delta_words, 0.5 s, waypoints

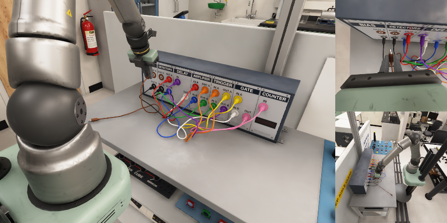R -77 321 807, 16 93 34, 89 1 -45, 11. Base. Camera 1306, 0 53 85, 100 -1 0

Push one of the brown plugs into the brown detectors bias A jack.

R right 26 down 25 away 30 cw 9 close 11 B500500500
